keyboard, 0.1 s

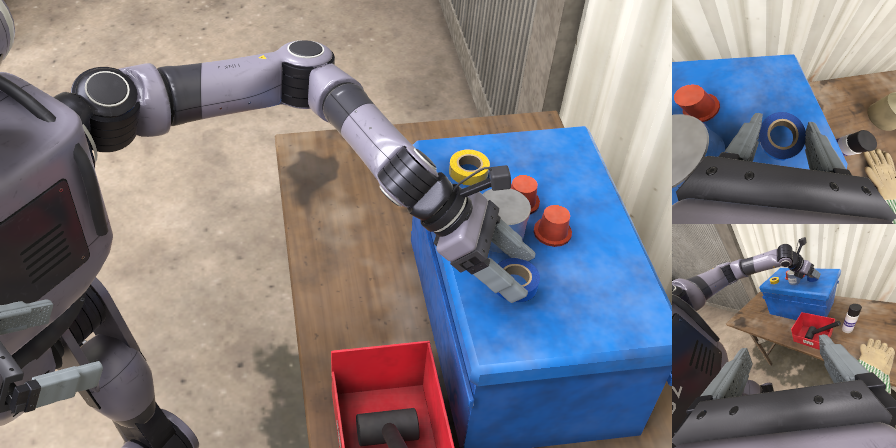R -293 782 552, 67 46 58, 65 1 -76, 94. L 238 938 775, 73 64 -23, -29 -1 -96, 60. Camera 1960, 0 73 68, 100 1 0

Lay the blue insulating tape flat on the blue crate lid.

L> f7 x10
